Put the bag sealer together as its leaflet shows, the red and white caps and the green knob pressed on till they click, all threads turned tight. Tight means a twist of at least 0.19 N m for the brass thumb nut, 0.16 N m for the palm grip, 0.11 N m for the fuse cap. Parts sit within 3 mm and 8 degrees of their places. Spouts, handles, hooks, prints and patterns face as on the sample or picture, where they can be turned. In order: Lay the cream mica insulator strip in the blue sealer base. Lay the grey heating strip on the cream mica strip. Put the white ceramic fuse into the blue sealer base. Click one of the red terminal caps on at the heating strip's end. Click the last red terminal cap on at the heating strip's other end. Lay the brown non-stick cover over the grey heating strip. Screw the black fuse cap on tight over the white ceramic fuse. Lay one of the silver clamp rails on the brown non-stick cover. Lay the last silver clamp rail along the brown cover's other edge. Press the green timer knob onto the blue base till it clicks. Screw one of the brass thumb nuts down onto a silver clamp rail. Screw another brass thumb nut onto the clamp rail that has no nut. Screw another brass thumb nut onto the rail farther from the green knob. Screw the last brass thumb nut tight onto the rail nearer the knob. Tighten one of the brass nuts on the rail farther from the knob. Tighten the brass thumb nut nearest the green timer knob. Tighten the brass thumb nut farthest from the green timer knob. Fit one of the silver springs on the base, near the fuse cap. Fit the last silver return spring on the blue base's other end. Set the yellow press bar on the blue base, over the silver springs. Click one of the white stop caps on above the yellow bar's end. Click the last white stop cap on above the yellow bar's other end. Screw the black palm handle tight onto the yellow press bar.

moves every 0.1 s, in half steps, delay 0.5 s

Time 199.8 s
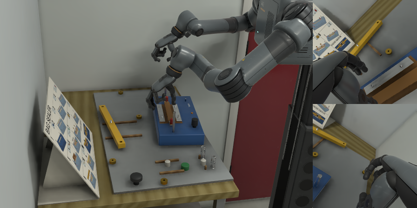C526 R514659693500600499400500498016t517524608i526569609m506544575r487540566e622618730 L514675614518598498598482501060t517491624i527418625m506412624r487460566e565617527

L529488403503536503500t501493499i500504499m500505499r500500499
L528498401503538503500t500499500i500501500m500501500r500500501
L527508402505538504500t500494500i500503500m500503500r500501500
L525522406505536504500t500501501i500499501m500499501r500500501
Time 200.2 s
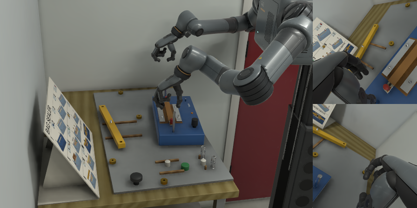C526 R514659693500600499400500498016t517524608i526569609m506544575r487540566e622618730 L519668596512599495596487476045t517484624i526423625m506423624r487460566e574609509

L524538412505534504500t500501500
L520556423505534504500
L516572437505530502500m500499500
L510586454504524502500
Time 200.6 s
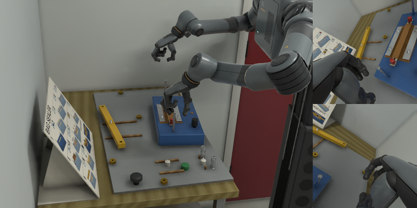C526 R514659693500600499400500498016t517524608i526569609m506544575r487540566e622618730 L525666575506600494586492450038t517480623i526426624m506426624r487460566e591591492

L507590470502520501500
L505578485502514501500
L501556494499508502500
L501530498499504502500
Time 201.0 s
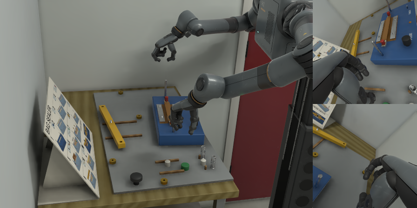C526 R514659693500600499400500498016t517524608i526569609m506544575r487540566e622618730 L530674556501600497569497428039t517481624i526425625m506425625r487460567e602579487

hold
hold
hold
L500514500
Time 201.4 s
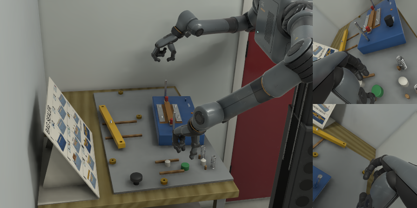C526 R514659693500600499400500498016t517524608i526569609m506544575r487540566e622618730 L532692548500600500558500418040t517481623i526425625m506425625r487460567e597584489

L501528498499500497500
L503532499
L500528500
L500520500
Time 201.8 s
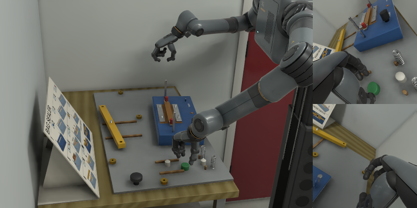C526 R514659693500600499400500498016t517524608i526569609m506544575r487540566e622618730 L532696548499600500556500417040t517481623i526425625m506425625r487460567e595586489

L500512500
hold
hold
hold
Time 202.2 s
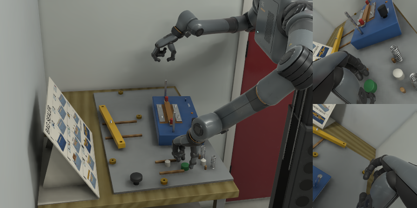C526 R514659693500600499400500498016t517524608i526569609m506544575r487540566e622618730 L532701548500600499556499417040t517481623i526425625m506425625r487460567e594589490

hold
Lt500497500i500504500m500503500
Lt500495500i499506500m500505500
Li499506500m500505500
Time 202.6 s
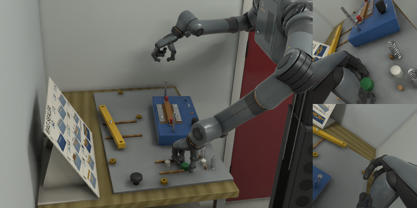C526 R514659693500600499400500498016t517524608i526569609m506544575r487540566e622618730 L532704548500600499556499417040t517481623i526425625m506425625r487460567e593591491

Lt500496500i499506500m500505500
Lt500496500i499506500m500505500
Lt500496500i499507500m500505500
Lt500501500i500505500m500506500
Li500501499m500506500
Lt500496499i500504498m500501499
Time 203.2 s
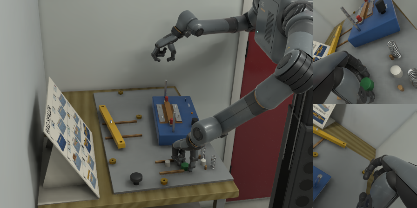C526 R514659693500600499400500498016t517524608i526569609m506544575r487540566e622618730 L532704548500600499556499417029t517477623i525432625m506430625r487460567e593591491

Lt501490498i500506498m500501498r500500498
Lt501488498m500502498r500500497
Lt501490498
Li499507499r500500497
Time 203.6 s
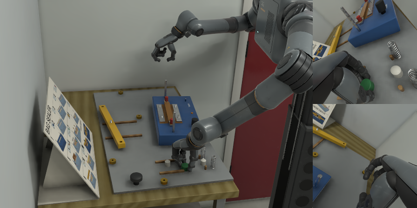C526 R514659693500600499400500498016t517524608i526569609m506544575r487540566e622618730 L532704548500600499556499417025t517477624i525436626m506435625r487460567e593591491

Lr500500497
Lm500504499
Lr500500497
L500498500
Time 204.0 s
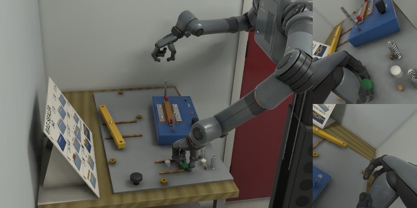C526 R514659693500600499400500498016t517524608i526569609m506544575r487540566e622618730 L532704548500600499556499417023t517475623i525436625m506435624r487460565e593591491

L502484501500502500500
L501464503r500499497
L501440513500508500500
L501422527500514500500e486434498
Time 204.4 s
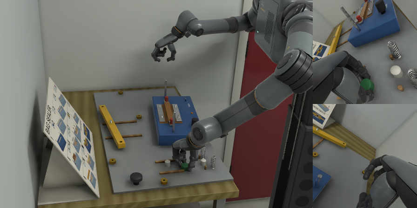C526 R514659693500600499400500498016t517524608i526569609m506544575r487540566e622618730 L532704548500600499556499417023t517475623i525436626m506435624r487460562e593591491

L503420547500520500500e479436502
L505426566500524500500t501489498i499507498r500499499
L506436579501528498500t501488497m500504498
L506448588501530498500t501489498r500499499
